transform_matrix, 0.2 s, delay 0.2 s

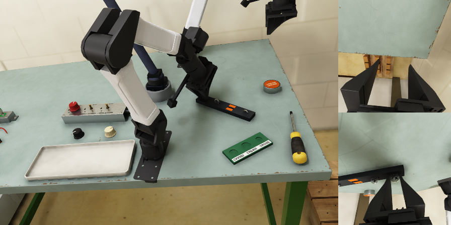R 175 -51 29, 24 46 -86, -89 46 0, 24. L 397 293 114, 2 -1 -100, -3 100 -1, 75. Camera 336 -842 598, -28 75 -61, 96 22 -17
right matrix: -0.399 -0.886 0.239 0.175 -0.757 0.464 0.460 -0.051 -0.518 0.003 -0.855 0.029; gripper: 0.024
left matrix: -0.999 -0.029 0.025 0.397 -0.029 1.000 -0.011 0.293 -0.024 -0.012 -1.000 0.114; gripper: 0.075

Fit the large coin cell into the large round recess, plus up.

right matrix: -0.407 -0.884 0.230 0.173 -0.767 0.468 0.438 -0.056 -0.495 0.002 -0.869 0.036; gripper: 0.023
